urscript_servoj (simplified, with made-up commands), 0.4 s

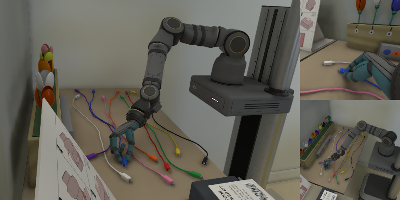R joints 17 80 51 90 13 -19 -20, 562 289 12, 2 67 -74, 100 -2 0, 0, tips 13 30 104, 13 50 105, 5 37 62. Torso joints 588. Base. Camera 740 908 413, -34 -88 -33, -94 33 10
servoj([0.3027, 1.4043, 0.8823, 1.5642, 0.2323, -0.3366, -0.3435])
rq_move(254)
set_thumb([0.013, 0.030, 0.104])
set_index([0.013, 0.050, 0.105])
set_middle([0.005, 0.037, 0.062])
set_torso([0.588])
set_base([0.000, 0.000, 0.0000])

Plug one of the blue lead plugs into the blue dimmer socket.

servoj([0.2972, 1.3031, 0.8859, 1.6498, 0.3634, -0.4329, -0.2960])
rq_move(255)
set_thumb([0.013, 0.039, 0.102])
set_index([0.014, 0.042, 0.102])
set_middle([0.005, 0.037, 0.058])
